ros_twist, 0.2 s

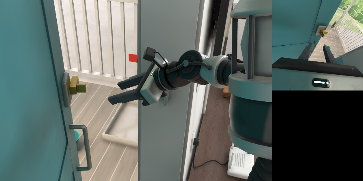R 242 515 1301, 20 81 -55, 97 -10 20, 52. Camera -439 236 1813, 78 26 -57, 31 -95 -1

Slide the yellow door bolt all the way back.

twist: {linear: {x: 0.116, y: 0.191, z: 0.010}, angular: {x: -0.54, y: -0.27, z: 0.23}}
gripper: {position: 0.052}
